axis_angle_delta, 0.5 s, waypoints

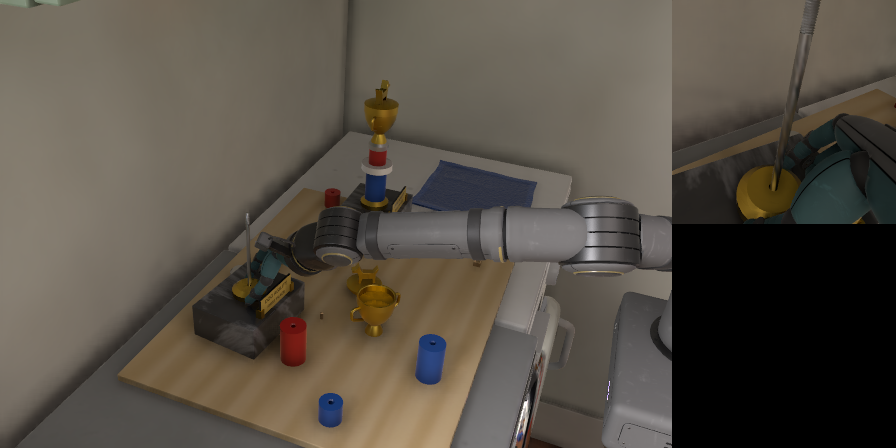R 704 194 79, 49 29 -82, 50 -87 -1, 32, tips 14 8 104, 12 68 105, 6 38 52. Base. Camera 279 936 702, 31 -80 -52, -92 -38 4

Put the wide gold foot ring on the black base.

position: 0.0 0.0 -0.2; gripper: 3.8; thumb: 0.0 -0.4 0.0; index: -0.1 0.4 0.0; middle: 0.0 0.0 0.0
base: 0.0 0.0 0.0
